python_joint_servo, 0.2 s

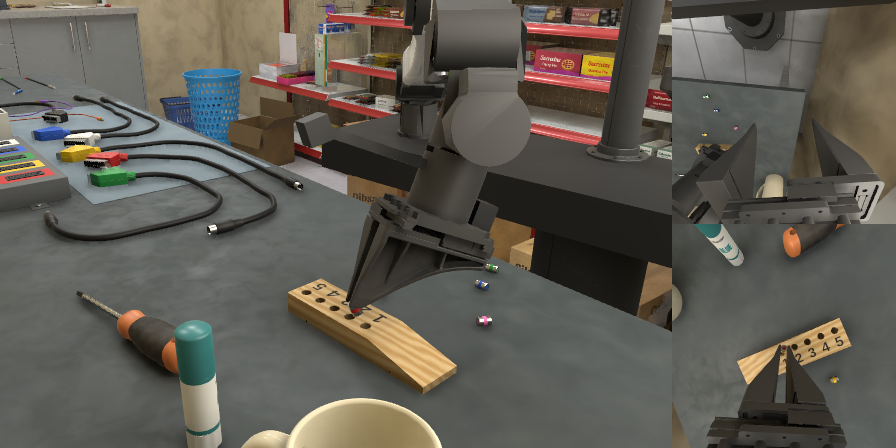R joints 41 61 48 59 108 -107, 544 3 53, 37 -10 -93, -54 -83 -12, 8. L joints 12 3 102 71 89 15, 315 232 172, 7 -4 -100, -5 100 -4, 75. Camera 900 324 317, -66 -65 -38, -70 72 0
right.servo_j([0.724, 1.062, 0.834, 1.023, 1.893, -1.860])
right.gripper.move(0.008)
left.servo_j([0.205, 0.057, 1.775, 1.234, 1.548, 0.257])
left.gripper.move(0.075)

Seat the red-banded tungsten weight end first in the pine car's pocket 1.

right.servo_j([0.731, 1.068, 0.833, 1.019, 1.893, -1.854])
right.gripper.move(0.004)
